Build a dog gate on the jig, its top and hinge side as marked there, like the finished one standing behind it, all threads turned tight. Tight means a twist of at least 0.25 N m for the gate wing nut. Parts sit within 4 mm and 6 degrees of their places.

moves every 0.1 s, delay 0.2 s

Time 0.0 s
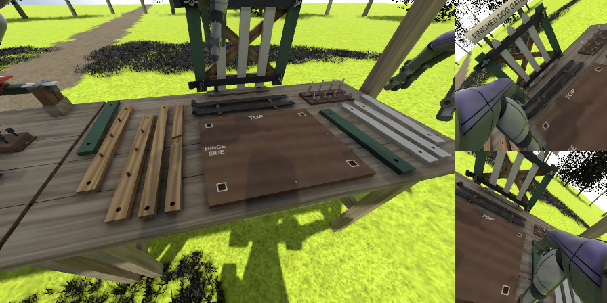C545 R589533318500600500503500600096t515488623i521606624m504606625r487607622e619494226 L496518344500600500497500400096t515512623i521394624m504394625r487393622e431501292 E502545

hold
R500498500 L500498500
R500493500e500494499 L500492499e504503503
R500485499e500487499 L500485499e506501505
R500479499e500480498 L500480499e507496504
R500476500e499477499 L500476500e508490503
R500471500501500500500e497474499 L500471500501500500500e510486502
R500473500e497475498 L500473500e508485500
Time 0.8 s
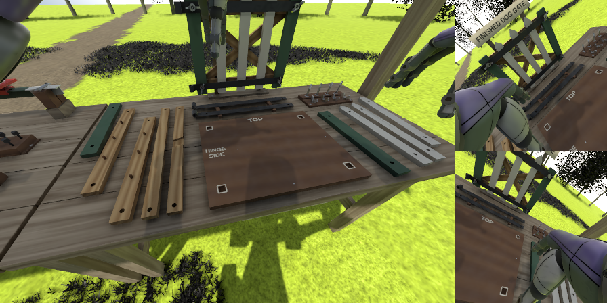C545 R589532319500600500503500600096t515488623i521606624m504606625r487607622e619493227 L496517345500600500497500400096t515512623i521394624m504394625r487393622e434505295 E502545

R500479500e498478499 L500479499e506486500
R500480500e499479499 L500480500e505486500
R500479500e499478499 L500479500e505484499
R500478500e498477499 L500478500e505483499
R500480500e498478499 L500480500e504484499
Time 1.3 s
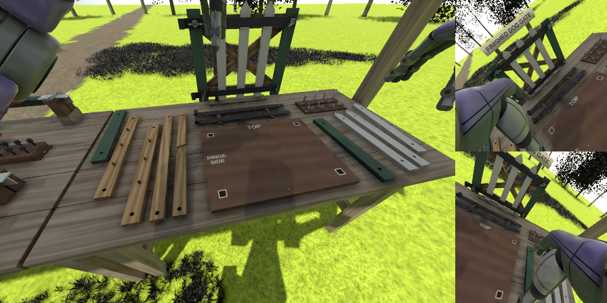C545 R589529322500600501503499600096t515488623i521606624m504606625r487607622e618491228 L496514347500600501497501400096t515512623i521394624m504394625r487393622e438508297 E502545

R500480500e499478499 L500480500e504485498
R500479500e499476498 L500479500e505484498
R500476500e498473498 L501477500e506482497
R500479499e498474498 L500479500e506483497
R500479500e498474498 L500480500e506484497
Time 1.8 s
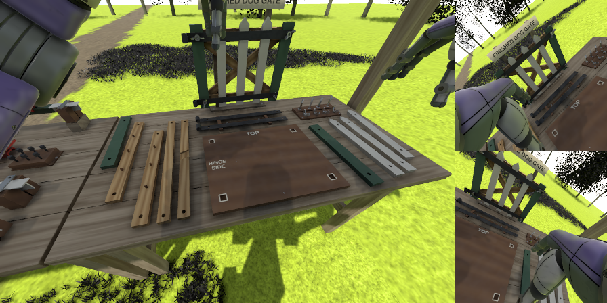C545 R590530325500600501503499600096t515488623i521606624m504606625r487607622e617490231 L496515350500600501497501400096t515512623i521394624m504394625r487393622e440511300 E502545

R500484501e498475499 L500485501e505488497
R500490501e498478500 L501491501e505492497
R500498501499500500500e499488502 L500498502499500500500e506500499
R500502501 L500503502e505506501
L500502501e502503501
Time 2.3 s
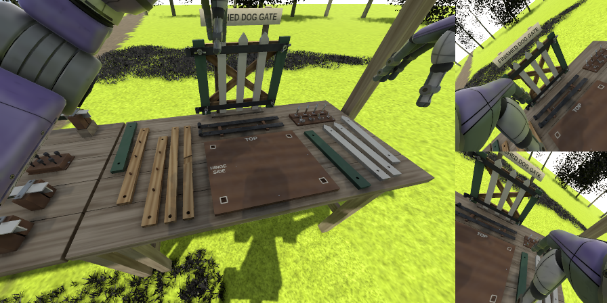C545 R590534330500600501503499600096t515488623i521606624m504606625r487607622e616491235 L496519355500600501497501400096t515512623i521394624m504394625r487393622e443518303 E502545

R500498500
hold
hold
R501500499
R504500498499500499500
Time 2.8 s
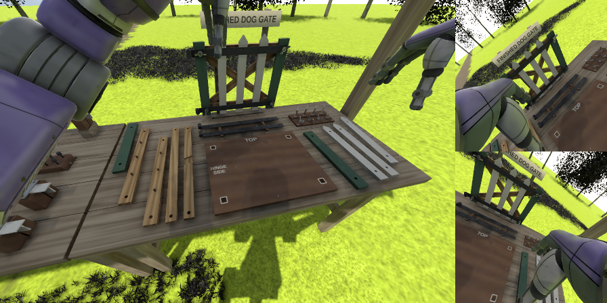C545 R590535330500600500503500600096t515488623i521606624m504606625r487607622e616492236 L496520356500600500497500400096t515512623i521394624m504394625r487393622e444519303 E502545

R509502495499499498500e501501495
R514504491498498497500e502501492
R519506488497497497500e503502489
R524507485496496496500e503503487
R526511482495495496500e504505485
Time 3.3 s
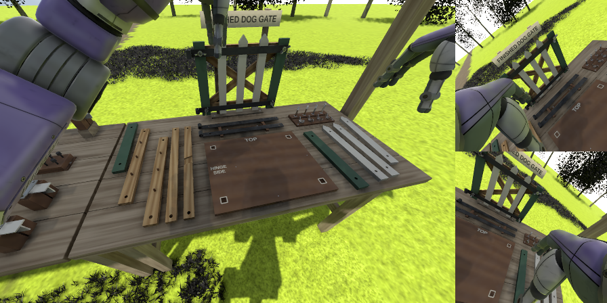C545 R594536327503600498501502600096t515488623i521606624m504606625r487607622e617492232 L496520356500600500497500400096t515512623i521394624m504394625r487393622e444519303 E502545

R528513479495494496500e505506483
R529515476494492496500e505507482
R530519473493490497500e505510481
R529522471493489498500e505512481
R525523471494488499500e506515481
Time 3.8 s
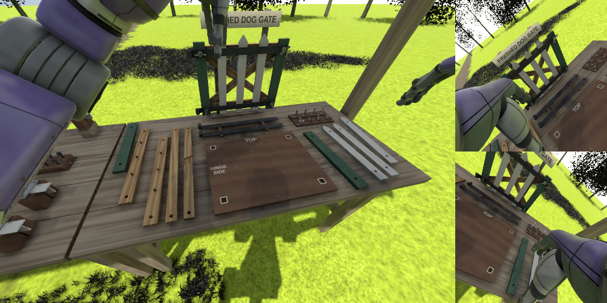C545 R609543316511599489490512599096t515488623i521606624m504606625r487607622e620497223 L496520356500600500497500400096t515512623i521394624m504394625r487393622e444519303 E502545

R522527470494486500500e506516482
R518530471494484501500
R513531473495482502500
R508532475496481503500e505521488
R504533477497480504500e506524490
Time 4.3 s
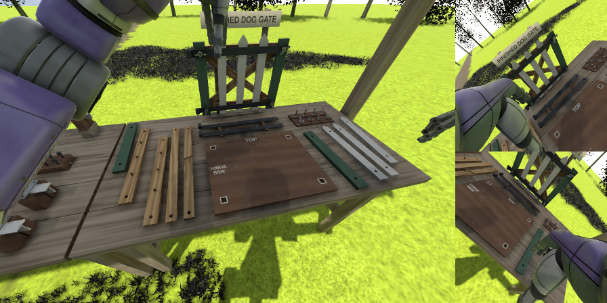C545 R621558300514597483462522590096t515488623i521606624m504606625r487607622e623505214 L496520356500600500497500400096t515512623i521394624m504394625r487393622e444519303 E502545

R500533481498479505500e505523493
R496532483500478505500e504521495
R493531486501479506500e504522497
R490526489502480506500e504520500
R489525491503480506500e503518501
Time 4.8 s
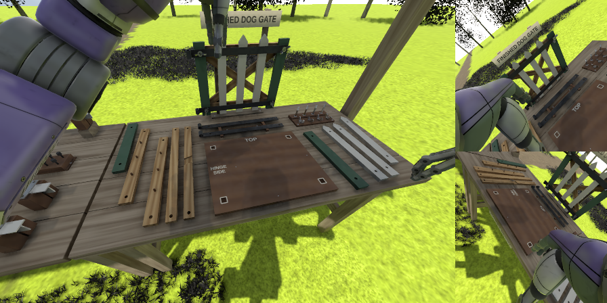C545 R621574290512598486432519571096t515488623i521606624m504606625r487607622e625517210 L496520356500600500497500400096t515512623i521394624m504394625r487393622e444518303 E502545

R488523493503481506500e502515502
R488520495504483505500e502514503
R489515497504485504500e502513503
R490513497504487504500e501509502
R492511498503490504500e501507503
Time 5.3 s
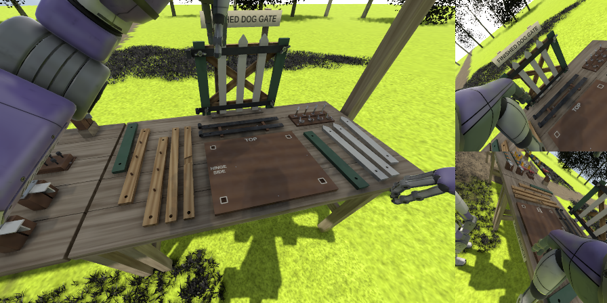C545 R615586287505600495411507545096t515488623i521606624m504606625r487607622e627525211 L496520356500600500497500400096t515512623i521394624m504394625r487393622e444518303 E502545

R493509498502492503500e501507503
R495504500502494502500
hold
R499501500500499500500
hold
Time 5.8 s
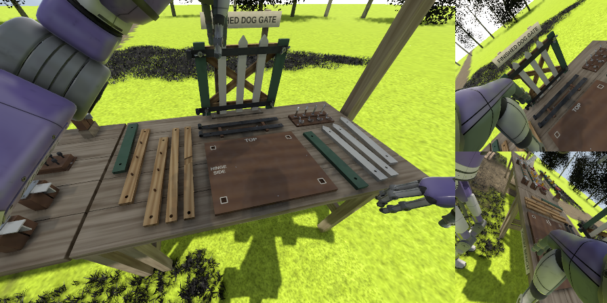C545 R611591286500600500405500530096t515488623i521606624m504606625r487607622e627528212 L496520356500600500497500400096t515512623i521394624m504394625r487393622e444519303 E502545

hold
L501502500
L507511499500502500500e496502500
L514522498500504500500e493503500
L522536496500506500500e495511501
L529547495500508500500e501522503
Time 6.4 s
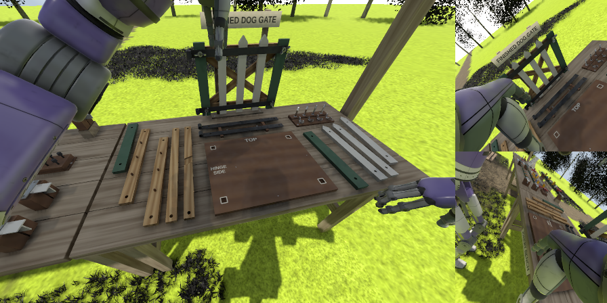C545 R611590286500600499405500530096t515488623i521606624m504606625r487607622e627528212 L499524355500600500494500400096t515512623i521394624m504394625r487393622e442519303 E502545

L534555495500510500500e508530504
L535556495500510500500e510533503
L536555494500511500500e512532501
L535557494500510500500e512532499
L535556494500510499500
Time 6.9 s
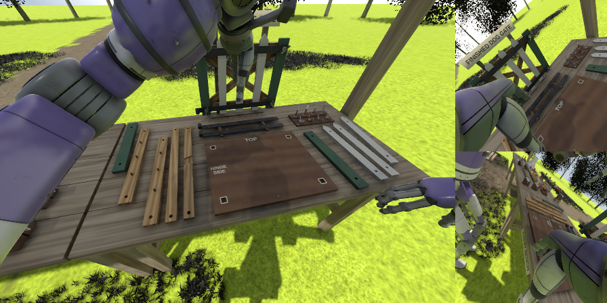C545 R611590286500600500405500530096t515488623i521606624m504606625r487607622e627528212 L514548353500600500479500402096t515512623i521394624m504394625r487393622e446534304 E502545

L534554495500510499500
L530548495500508500500
L524538496500507500500
L517529497500505500500
L511519498500503499500
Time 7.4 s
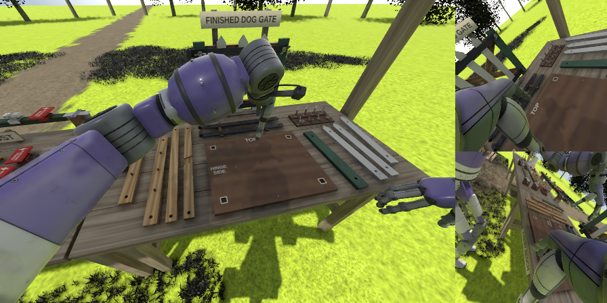C545 R611590286500600500405500530096t515488623i521606624m504606625r487607622e627528212 L531576350499600500463500407096t515512623i521394624m504394625r487393622e454548303 E502545

L506509499
L503503500500501500500
L500500500
hold
hold
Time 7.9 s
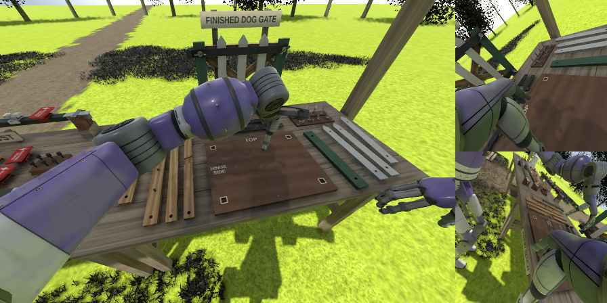C545 R611590286500600500405500530096t515488623i521606624m504606625r487607622e627528212 L536583350500600500459500409096t515512623i521394624m504394625r487393622e456550302 E502545

B501499500
B503496501
B505492502
B507489503
B509487504
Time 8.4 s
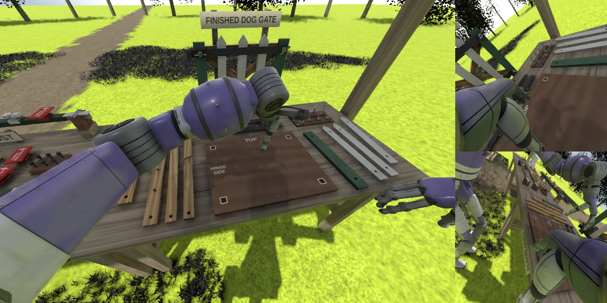C545 R611590286500600500405500530096t515488623i521606624m504606625r487607622e627528212 L536583350500600500459500409096t515512623i521394624m504394625r487393622e456551302 E502545

B511484505
B513481506
B515478507
B517476507
B518473508
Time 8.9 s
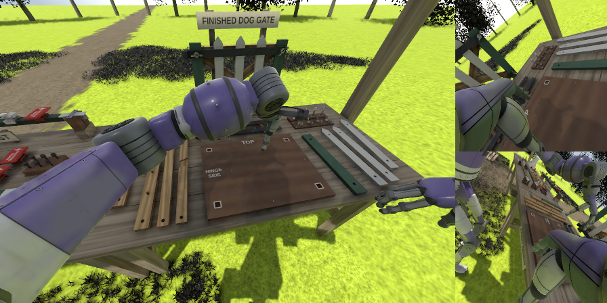C545 R611590286500600500405500530096t515488623i521606624m504606625r487607622e629528213 L536583350500600500459500409096t515512623i521394624m504394625r487393622e457551303 E502545

B520471509
B522469509
B523467509
B524465510
B525464511
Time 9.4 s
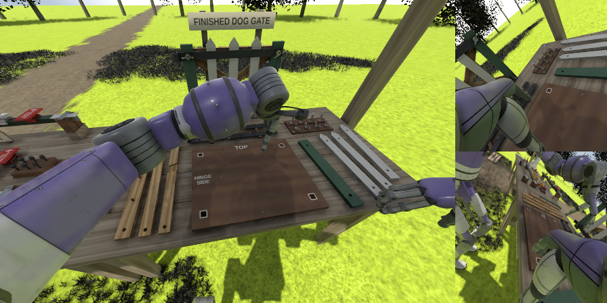C545 R611590286500600500405500530096t515488623i521606624m504606625r487607622e627528212 L536583350500600500459500409096t515512623i521394624m504394625r487393622e456551302 E502545

B526463512
B527462512
B527461511
B528460511
B528460512
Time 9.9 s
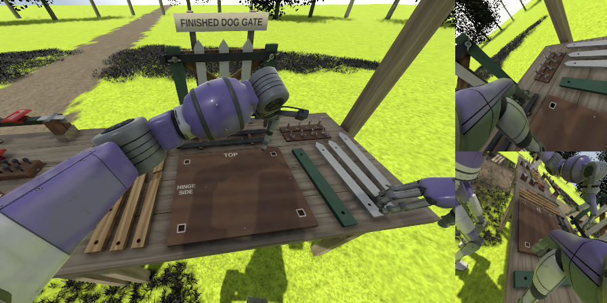C545 R611590286500600500405500530096t515488623i521606624m504606625r487607622e629528214 L536583350500600500459500409096t515512623i521394624m504394625r487393622e458551303 E502545

B529459513
B528459512
B528460512
B528460512
B527461512
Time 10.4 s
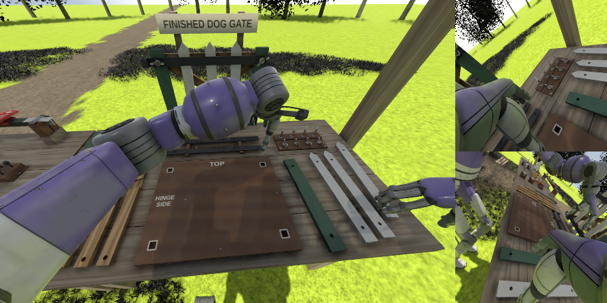C545 R611590286500600500405500530096t515488623i521606624m504606625r487607622e629528214 L536583349500600500459500409096t515512623i521394624m504394625r487393622e458550303 E502545

B526461511
B525463511
B524465510
B524466510
B523467510
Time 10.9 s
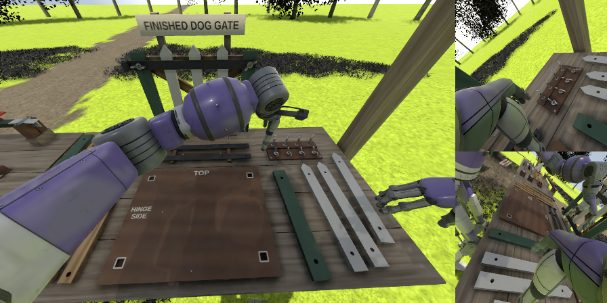C545 R611591286500600500405500530096t515488623i521606624m504606625r487607622e629528214 L536583350500600500459500409096t515512623i521394624m504394625r487393622e457550303 E502545

B522469509
B520472508
B517475508
B515477507
B514479506
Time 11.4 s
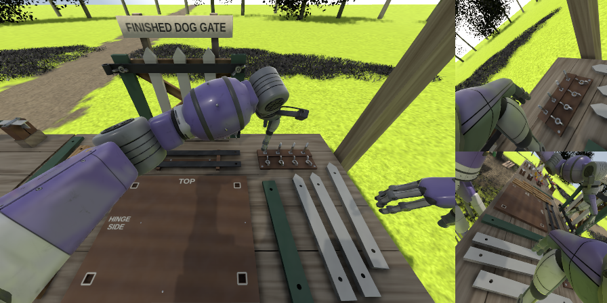C545 R611591286500600499405500530096t515488623i521606624m504606625r487607622e628528213 L535583349500600500459500409096t515512623i521394624m504394625r487393622e456550302 E502545

B513482505
B511484505
B509488504
B506491503
B504494502
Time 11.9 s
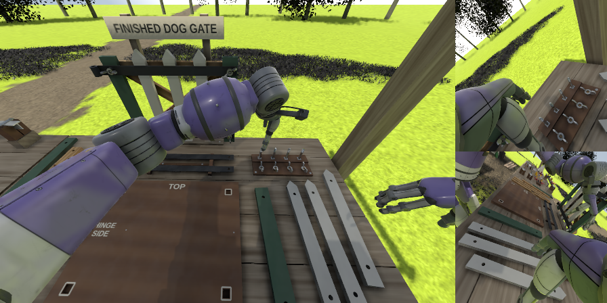C545 R611591286500600499405500530096t515488623i521606624m504606625r487607622e627528212 L536583349500600500459500409096t515512623i521394624m504394625r487393622e456550302 E502545

hold
hold
hold
E500503
E497519
